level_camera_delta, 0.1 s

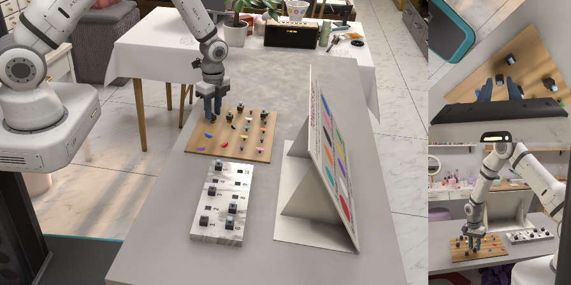R 5 653 1107, 0 100 0, 72 0 70, 31. Base. Camera 699, 1 57 82, 100 -1 0

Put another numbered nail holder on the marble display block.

R500507500500500500500 B500500500
